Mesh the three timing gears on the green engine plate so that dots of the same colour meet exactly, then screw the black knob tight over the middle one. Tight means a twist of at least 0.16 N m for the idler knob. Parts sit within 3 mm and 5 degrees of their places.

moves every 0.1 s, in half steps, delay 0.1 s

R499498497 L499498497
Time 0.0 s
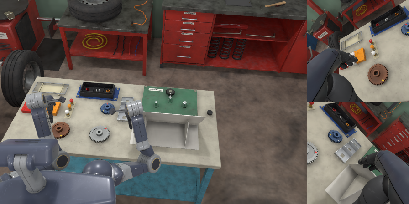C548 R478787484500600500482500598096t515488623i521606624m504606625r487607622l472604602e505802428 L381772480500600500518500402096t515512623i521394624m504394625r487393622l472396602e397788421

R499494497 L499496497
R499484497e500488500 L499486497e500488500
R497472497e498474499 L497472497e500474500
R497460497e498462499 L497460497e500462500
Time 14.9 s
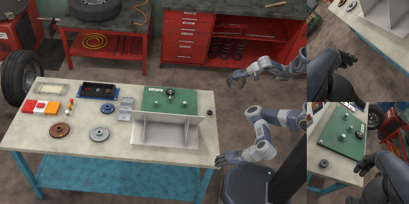C548 R637798565500600500404500529049t515515624i524579625m506579625r490540566l479539560e719789590 L607805430500600500596500470096t515512623i521394624m504394625r487393622l472396602e645778487

B521447548
B518453543
B515460537
B512467530
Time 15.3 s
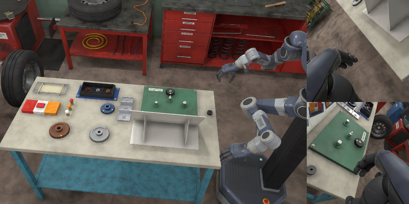C548 R624798577500600500401500515049t515515624i524579625m506579625r490540566l479539560e701789614 L613805440500600500599500485096t515512623i521394624m504394625r487393622l472396602e643778502

B509475522
B505484514
B502493507
B500496504
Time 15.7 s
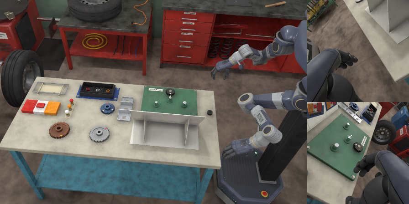C548 R617798583500600500400500508049t515515624i524579625m506579625r490540566l479539560e691789625 L616805445500600500600500492096t515512623i521394624m504394625r487393622l472396602e642778508

B498492506
B497485511
B496478516
B495471520
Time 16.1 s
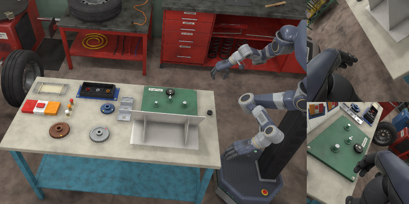C548 R617797582500600501400500505049t515515624i524579625m506579625r490540566l479539560e690789628 L619806444500600501600500494096t515512623i521394624m504394625r487393622l472396602e643778511

B493465525
B492460529
B492455533
B492450537
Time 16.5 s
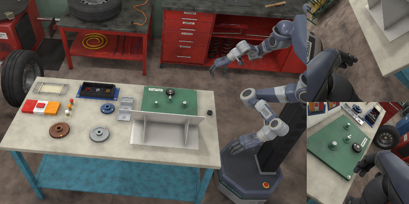C548 R616798591500600501400500498049t515515624i524579625m506579625r490540566l479539560e686789640 L629805453500600500600500502096t515512623i521394624m504394625r487393622l472396602e648778520

B491446540
B490442543
B490438545
B490436547
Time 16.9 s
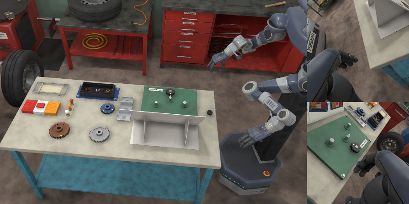C548 R614798602500600501401500486049t515515624i524579625m506579625r490540566l479539560e678789660 L643805467500600500599500514096t515512623i521394624m504394625r487393622l472396602e654778536

B489434548
B489433549
B489432550
B489432550
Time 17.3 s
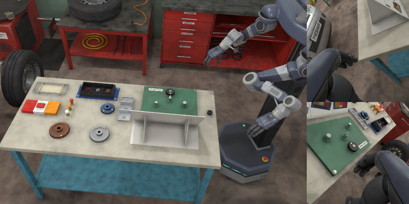C548 R610798616500600501404500472049t515515624i524579625m506579625r490540566l479539560e664789682 L658805486500600500596500528096t515512623i521394624m504394625r487393622l472396602e659778556

B489433549
B489434548
B490436547
B490439545
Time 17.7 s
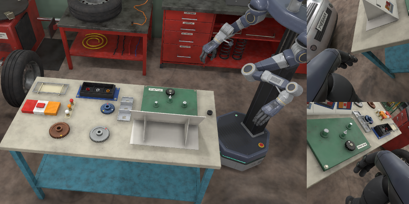C548 R603798629500600500409500458049t515515624i524579625m506579625r490540566l479539560e647789702 L671805508500600500591500542096t515512623i521394624m504394625r487393622l472396602e661778577

B490443542
B491447539
B492451536
B492456532
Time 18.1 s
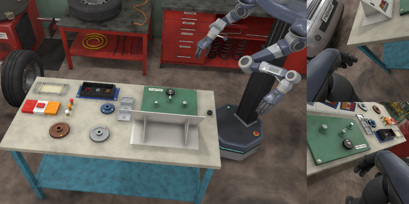C548 R595798640500600500416500445049t515515624i524579625m506579625r490540566l479539560e627789720 L679805531500600500584500555096t515512623i521394624m504394625r487393622l472396602e660778599

B493461528
B494467524
B495473520
B496480516
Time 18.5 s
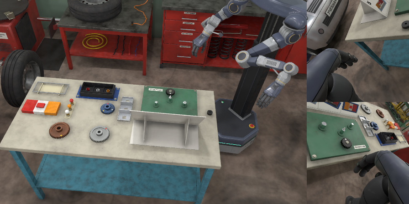C548 R590798646500600500421500439049t515515624i524579625m506579625r490540566l479539560e618789727 L682805543500600500580500561096t515512623i521394624m504394625r487393622l472396602e658778607

B497486511
B498493505
B500496503
B502493507
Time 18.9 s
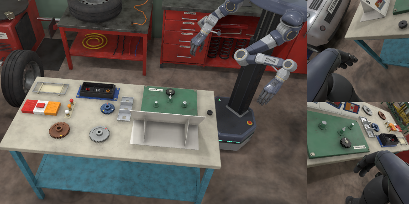C548 R588798648500600500423500436049t515515624i524579625m506579625r490540566l479539560e612789730 L684805548500600500577500563096t515512623i521394624m504394625r487393622l472396602e657778612

B503485514
B504477522
B505469529
B507462535
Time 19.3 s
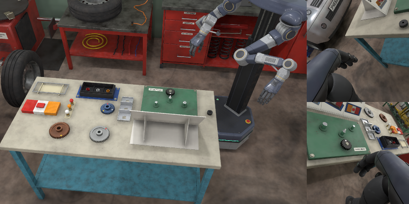C548 R586797646499600501426500433049t515515624i524579625m506579625r490540566l479539560e606789730 L685806550500600501575500566096t515512623i521394624m504394625r487393622l472396602e655778614

B509456541
B510451547
B511447552
B512443556
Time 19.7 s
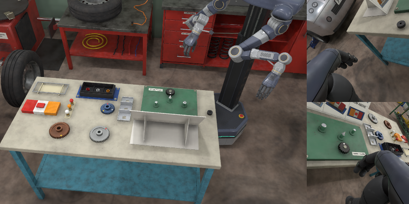C548 R574798645500600500434500425049t515515624i524579625m506579625r490540566l479539560e584789731 L684805563500600500566500575096t515512623i521394624m504394625r487393622l472396602e647778621

B513439559
B514436562
B515435563
B514435563
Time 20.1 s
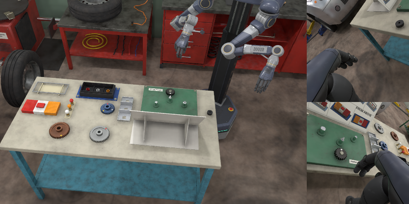C548 R559798640500600500449500414049t515515624i524579625m506579625r490540566l479539560e554789726 L682805578500600500552500586096t515512623i521394624m504394625r487393622l472396602e636778630

B514436562
B514437561
B513439558
B512443555
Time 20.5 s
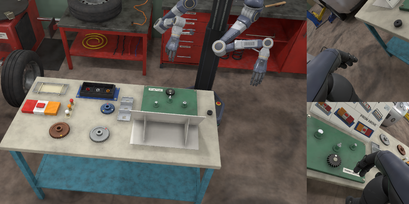C548 R544798631500600500466500406049t515515624i524579625m506579625r490540566l479539560e523789715 L676805594500600500534500594096t515512623i521394624m504394625r487393622l472396602e621778636

B511447551
B510452546
B508458541
B507465534
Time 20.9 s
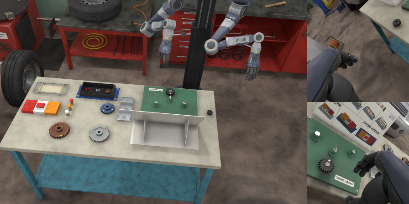C548 R532798622500600500481500402049t515515624i524579625m506579625r490540566l479539560e499789701 L669805606500600500519500598096t515512623i521394624m504394625r487393622l472396602e609778639

B505471527
B504479520
B502487513
B501494506
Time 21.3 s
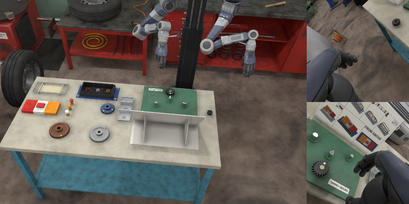C548 R527798616500600500490500400049t515515624i524579625m506579625r490540566l479539560e486789691 L665805613500600500510500599096t515512623i521394624m504394625r487393622l472396602e601778640

B503495501
B507490500
B513482500
B518475499
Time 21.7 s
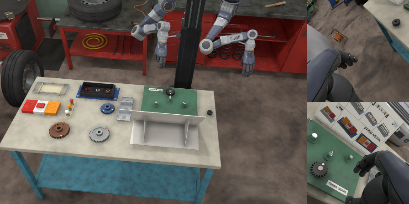C548 R526797615499600500491500400049t515515624i524579625m506579625r490540566l479539560e483789690 L664805613499600500510500600096t515512623i521394624m504394625r487393622l472396602e599778639

B523468499
B528461499
B532456499
B535452499
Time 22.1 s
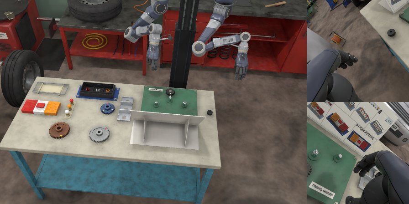C548 R511798607499600500490500400049t515515624i524579625m506579625r490540566l479539560e469789682 L648805604500600500510500600096t515512623i521394624m504394625r487393622l472396602e584778630

B537448500
B539446499
B540445499
B540444499
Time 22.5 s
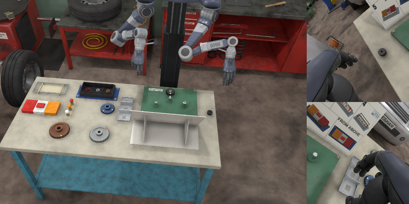C548 R487798593499600500490500400049t515515624i524579625m506579625r490540566l479539560e445789668 L625805590500600500510500599096t515512623i521394624m504394625r487393622l472396602e560778616

B539445499
B538447499
B536451499
B533455499
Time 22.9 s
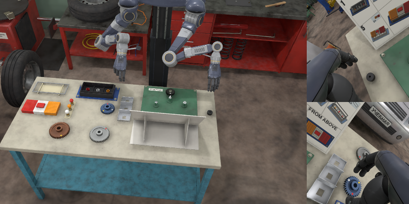C548 R460798578500600500490500401049t515515624i524579625m506579625r490540566l479539560e420789654 L598805575500600500510500599096t515512623i521394624m504394625r487393622l472396602e534778602

B529460499
B525465500
B520472500
B515479499
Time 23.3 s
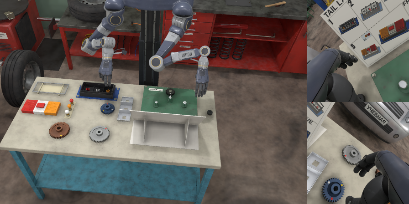C548 R441798567500600500490500401049t515515624i524579625m506579625r490540566l479539560e400789643 L579805563500600501511499599096t515512623i521394624m504394625r487393622l472396602e515778590

B510487499
B504494500
hold
hold
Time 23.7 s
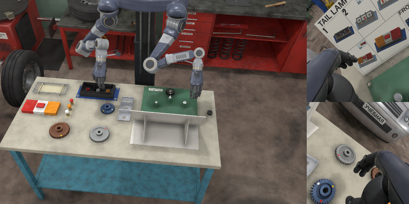C548 R433798563500600500490500401049t515515624i524579625m506579625r490540566l479539560e393789639 L571805559500600501511499599096t515512623i521394624m504394625r487393622l472396602e508778586

hold
hold
hold
hold
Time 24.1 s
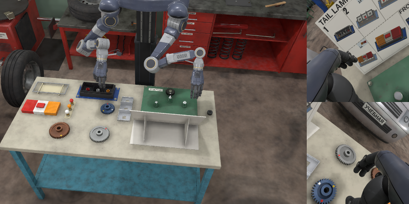C548 R434798564500600500490500401049t515515624i524579625m506579625r490540566l479539560e394789639 L572805560500600500511500599096t515512623i521394624m504394625r487393622l472396602e508778587

hold
hold
R504524501500502500500 L524500518500504500500
R503548497500506500500 L543500530500508500500
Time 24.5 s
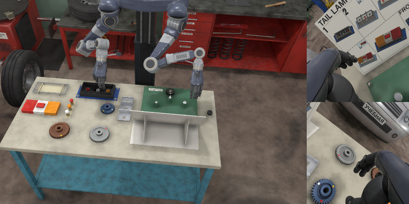C548 R434798564500600500489500401049t515515624i524579625m506579625r490540566l479539560e394789641 L572805560500600500511500599096t515512623i521394624m504394625r487393622l472396602e510779586

R505554497500506500500 L551500533500508500500e566512470
R505550497500506500500 L549500532500508500500e557474444
R503550497500506500500 L547500531500508500500e554420408
R503552497498506499500 L543498530500508500500e561400406
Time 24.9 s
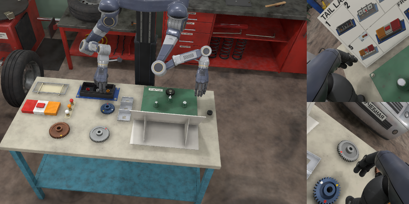C548 R435809563500600501485500401049t515515624i524579625m506579625r490540566l479539560e397792646 L582805566500600501517499599096t515512623i521394624m504394625r487393622l472396602e521779579

R503566497498508499500 L555498538500510500500e595396417
R504590495500512500500e506502521 L579498556500514500500e640398433
R508594496500512500500e496496507 L597498566500518500500e664412463
R508576496500508500500e485490495 L604498570501520498500e661432496
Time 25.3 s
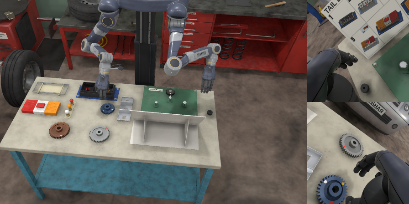C548 R435827561500600500478500403049t515515624i524579625m506579625r490540566l479539560e399792651 L597805576499600500526500597096t515512623i521394624m504394625r487393622l472396602e552752560

R503548499500506500500e490492493 L601500571501520498500e649440519
R499520502e497498497 L599498571503518499500e640438535
L587498563502516501500e617440543
L567498548500512500500e587446542
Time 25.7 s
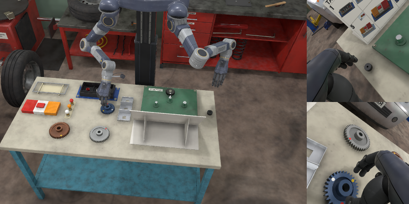C548 R436836560500600501474501403049t515515624i524579625m506579625r490540566l479539560e397791651 L616805589499600500538500592096t515512623i521394624m504394625r487393622l472396602e577742564

L541498530501506498500e550462528
L517496514501502498500
hold
hold
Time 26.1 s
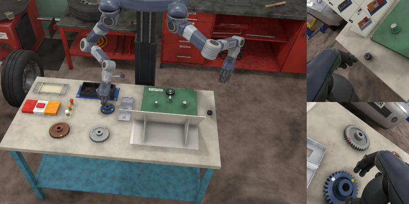C548 R436835561500600500474500403049t515515624i524579625m506579625r490540566l479539560e397791650 L627805597499600500544500590096t515512623i521394624m504394625r487393622l472396602e590734571

hold
R499500502
hold
L497500503
hold
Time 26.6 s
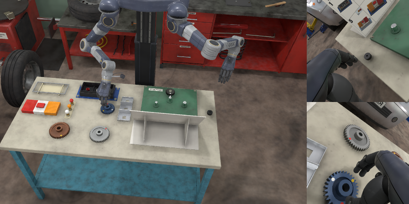C548 R436836560500600500474500403049t515515624i524579625m506579625r490540566l479539560e397791650 L627805596500600500544500590096t515512623i521394624m504394625r487393622l472396602e589734571

hold
hold
R497516501
R497534501498500499500
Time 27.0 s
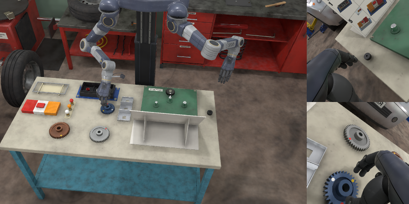C548 R436836560500600500474500403049t515515624i524579625m506579625r490540566l479539560e397791650 L626805597500600500544500590096t515512623i521394624m504394625r487393622l472396602e589734571

R497548503e493494502
R497554503t500505500i500496500m500496500e483486488
R497542501t500506500i500495500m500495500e485490487 L497498501
R497524501i500495500m500495500
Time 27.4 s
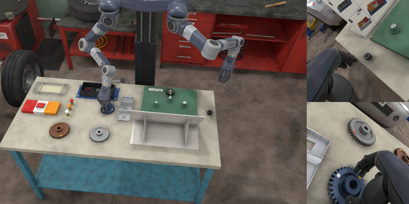C548 R436847560500600500474500403045t515517624i524577625m506577625r490540566l479539560e395790650 L626805597500600500544500590096t515512623i521394624m504394625r487393622l472396602e589734571

R497510501t500504500i500495500m500495500
R499502502t500503500i500495500m500495500
Ri500495500m500495500
Rt500504500i500499500m500499500
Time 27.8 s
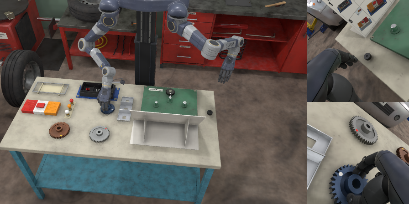C548 R436848560500600500474500403036t515520624i524571626m506571626r490540566l479539560e395789649 L626805597500600500544500590096t515512623i521394624m504394625r487393622l472396602e589734571

hold
Rt500505500
Rt500505500
Rt501505499i500496499m500496499
R497502501t502518496i499490498m500490497r500500498l500500498
R497498501t503529491i498484496m499484494r500500497
R499486502t503532489i498483495m499484493l501500497
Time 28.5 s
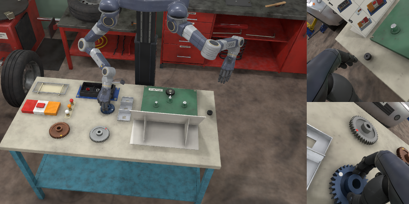C548 R436848560500600500474500403032t515523624i524570625m506570625r490540565l479539558e395790649 L626805596500600500544500590096t515512623i521394624m504394625r487393622l472396602e589734571

R499458502t502529491i498485496m499485495r500500497 L499498504
R499430502t502530490i498484495m500485494r500500497l501500497
R501426503t503532489m500484494
R499440502t503532489r500500497l500500498
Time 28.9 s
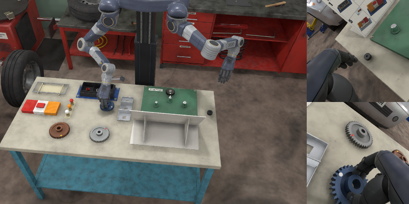C548 R436839560500600500474500403032t515523624i524569625m506570625r491540562l480539555e394789649 L626805596500600500544500590096t515512623i521394624m504394625r487393622l472396602e589734571

R499466502r500500497l500500498
hold
hold
Rr499501498l500501499
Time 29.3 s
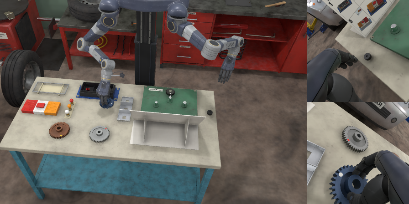C548 R436834560500600500474500403032t515523624i524569625m506570625r490540558l479540553e393788648 L626805596500600500544500590096t515512623i521394624m504394625r487393622l472396602e589734571

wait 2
Rr500501499l500501499
R497496503
hold
Rr500502499l500501499
hold
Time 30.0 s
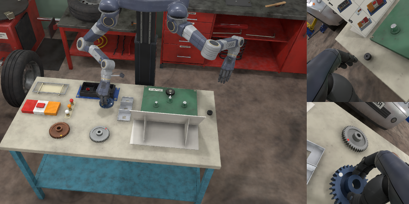C548 R436834560500600500474500403032t515523624i524569625m506570625r490541557l478541551e393788648 L626805596500600500544500590096t515512623i521394624m504394625r487393622l472396602e589734571

hold
R503476503499498502500
R513458504499492502500
R541450509500478500500
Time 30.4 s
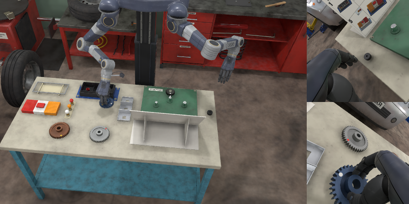C548 R436832560500600500475500403032t515523624i524569625m506570625r490543556l478542551e393788648 L626805596500600500544500590096t515512623i521394624m504394625r487393622l472396602e589734571

R567454513500466500500
R591470516500454500500
R602486517500448500500
R607494519501444498500
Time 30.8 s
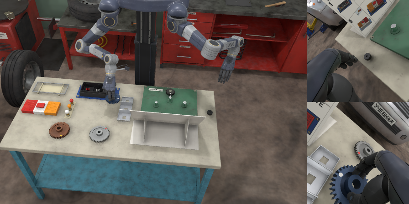C548 R449824562499600500499500400032t515523624i524569625m506570625r490543556l478542551e392788641 L626805597500600500544500590096t515512623i521394624m504394625r487393622l472396602e589734571

R607496519501444498500
R607498521500444500500
R607496521498444499500
R605496518499446497500
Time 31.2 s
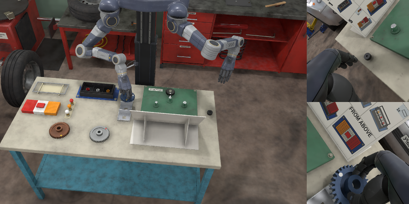C548 R473824566499600500540500408032t515523624i524569625m506570625r490543556l478542551e395789629 L626805596500600500544500590096t515512623i521394624m504394625r487393622l472396602e589734571

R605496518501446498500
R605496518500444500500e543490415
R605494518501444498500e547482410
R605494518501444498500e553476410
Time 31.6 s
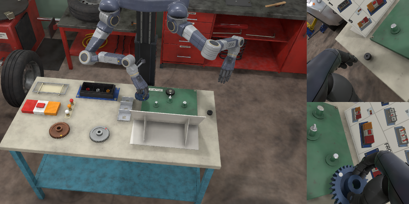C548 R499824571499600500578501437032t515523624i524569625m506570625r490543556l478542551e407788607 L626805596500600500544500590096t515512623i521394624m504394625r487393622l472396602e589734571

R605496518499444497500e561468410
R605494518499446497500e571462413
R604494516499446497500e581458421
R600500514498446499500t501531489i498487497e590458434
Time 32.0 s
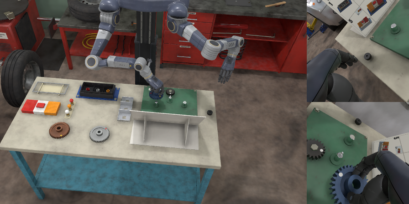C548 R520824575499600500595501469030t516524624i523567625m506570625r490543556l478542551e418782593 L626805596500600500544500590096t515512623i521394624m504394625r487393622l472396602e589734571

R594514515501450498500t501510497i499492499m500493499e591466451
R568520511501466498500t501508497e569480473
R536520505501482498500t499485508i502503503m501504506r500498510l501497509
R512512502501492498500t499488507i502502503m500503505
